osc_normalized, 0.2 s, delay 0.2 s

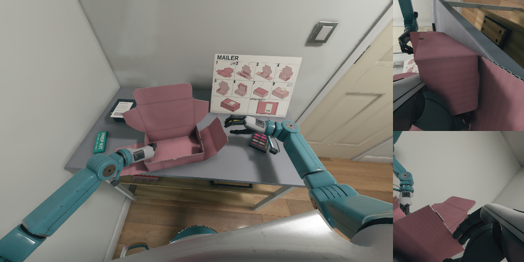R 492 -236 102, 40 71 -58, 19 55 81, 36, tips 15 21 124, 21 72 125, 4 72 125. L 513 134 20, 74 1 -67, -1 100 0, 0, tips 13 -39 124, 20 -50 125, 3 -51 123. Base. Camera 131 -15 581, 61 -12 -78, -19 -98 0

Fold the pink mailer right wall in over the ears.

[0.014, 0.166, 0.008, 0.004, -0.003, 0.033, 0.25, 0.000, 0.000, 0.000, 0.000, 0.000, 0.000, 0.000, 0.000, 0.000, 0.000, 0.000, 0.000, 0.000, 0.000, 0.000, 1.00, 0.000, 0.000, 0.000, 0.000, 0.000, 0.000, 0.000, 0.000, 0.000, 0.000, 0.000, 0.000]
